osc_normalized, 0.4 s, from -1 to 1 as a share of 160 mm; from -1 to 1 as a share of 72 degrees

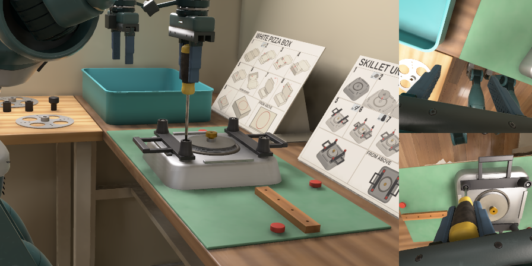R 363 -146 1039, 0 -1 -100, 1 100 -1, 29. L 400 296 1011, 1 -1 -100, 0 -100 1, 80. Base. Camera -233 -1226 1241, 49 84 -25, 87 -49 6

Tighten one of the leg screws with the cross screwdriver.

[-0.003, 0.004, -0.001, 0.001, 0.003, -0.698, 1.00, 0.000, 0.000, 0.000, 0.000, 0.000, 0.000, -0.46, 0.000, 0.000, 0.000]
